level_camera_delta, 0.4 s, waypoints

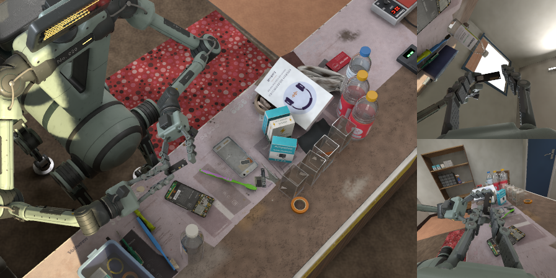R -88 1505 760, 79 9 60, 52 42 -75, 18. L -47 1509 795, 17 -14 -98, 78 -58 22, 71. Camera 1666, 2 86 50, 100 -2 0

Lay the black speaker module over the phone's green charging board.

R500500500500500500498 L500500500500500500489
